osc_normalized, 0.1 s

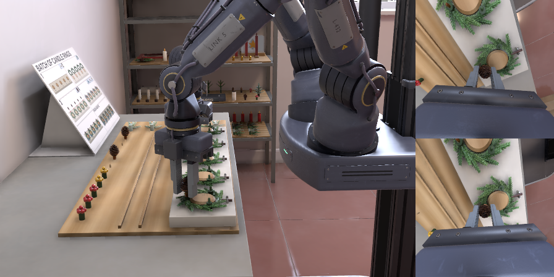R 421 60 66, 0 -1 -100, -96 27 0, 26. L 422 321 66, 0 -1 -100, -84 55 0, 26. Base. Camera 373 1280 459, 0 -96 -29, -100 0 -2

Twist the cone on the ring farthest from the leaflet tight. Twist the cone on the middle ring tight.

[0.000, 0.000, 0.003, 0.000, 0.000, 0.000, 0.58, 0.001, -0.001, 0.003, 0.005, -0.003, 0.000, 0.58, 0.000, 0.000, 0.000]
